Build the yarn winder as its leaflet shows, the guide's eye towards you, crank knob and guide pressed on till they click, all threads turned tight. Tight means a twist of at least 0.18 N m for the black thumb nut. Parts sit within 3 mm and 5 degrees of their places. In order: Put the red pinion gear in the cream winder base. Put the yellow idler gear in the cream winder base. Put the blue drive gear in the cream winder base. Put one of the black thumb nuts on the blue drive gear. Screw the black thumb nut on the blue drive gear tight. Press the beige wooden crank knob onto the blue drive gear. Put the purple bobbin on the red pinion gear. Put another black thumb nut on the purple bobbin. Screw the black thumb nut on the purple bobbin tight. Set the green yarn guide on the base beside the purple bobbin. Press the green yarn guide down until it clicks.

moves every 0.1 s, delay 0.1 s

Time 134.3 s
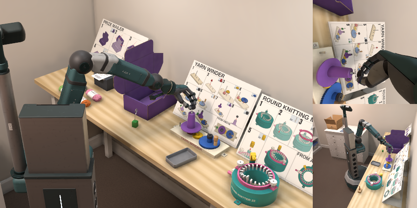C532 R542785713561576477548488587019t515528624i521563625m505561625e426707667

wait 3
R500501500
R500503501
R499504501499499500500
R499505501
R499505501
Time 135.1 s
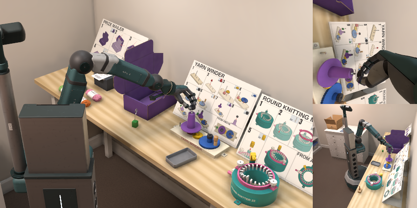C532 R542786713561576477548488587019t515528624i521563625m505561625e426708667

R500505501t502509498
R500504500
R500504500
R500504500
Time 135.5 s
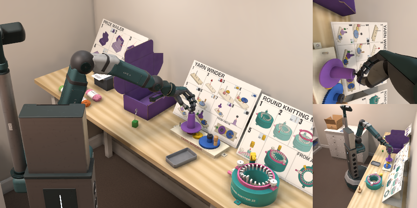C532 R542788713561576477548489587019t516528624i521563625m505561625e427708667

R500505500t501510498m500494498
R500507500t502511497i499494498
R500508500t503512497i499493498m500493497
R500500500500500500500t504512497m500492496
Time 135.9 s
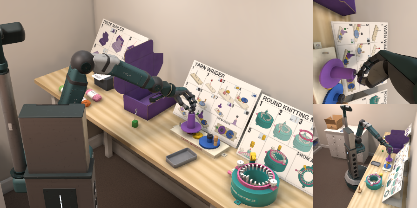C532 R542788713561575477548488587019t514528624i521563625m504562625e427708668

Rt506512498i500492498
hold
hold
Rt502513497
